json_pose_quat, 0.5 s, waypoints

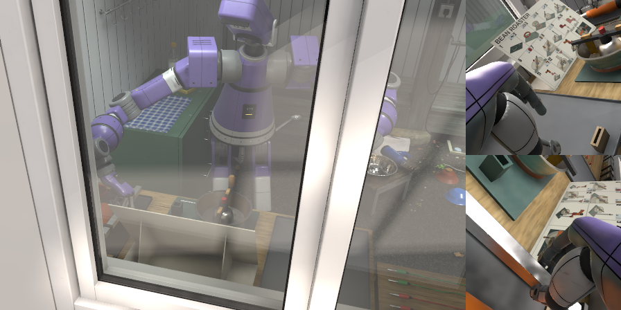R 420 -476 97, 27 -18 -95, 32 94 -9, 14, tips 16 33 123, 23 62 125, 6 62 125, -10 42 56. L 428 221 173, 13 -22 -97, -49 84 -26, 23, tips 15 -20 124, 15 -73 125, 7 -44 74, -10 -40 66. Base. Camera 1699 -293 1087, -85 12 -51, 11 99 5
{"right": {"position": [0.420, -0.476, 0.097], "rotation": [0.150, 0.153, 0.974, -0.069], "gripper": 0.014, "thumb": [0.016, 0.033, 0.123], "index": [0.023, 0.062, 0.125], "middle": [0.006, 0.062, 0.125], "ring": [-0.010, 0.042, 0.056]}, "left": {"position": [0.428, 0.221, 0.173], "rotation": [0.032, -0.258, 0.957, -0.126], "gripper": 0.023, "thumb": [0.015, -0.020, 0.124], "index": [0.015, -0.073, 0.125], "middle": [0.007, -0.044, 0.074], "ring": [-0.010, -0.040, 0.066]}, "base": [0.000, 0.000, 0.000]}

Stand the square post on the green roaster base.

{"right": {"position": [0.403, -0.451, 0.134], "gripper": 0.000, "thumb": [0.019, 0.063, 0.110], "index": [0.021, 0.047, 0.119], "middle": [0.005, 0.046, 0.117]}, "left": {"position": [0.428, 0.221, 0.174], "gripper": 0.024, "index": [0.015, -0.074, 0.125], "middle": [0.007, -0.044, 0.075]}}
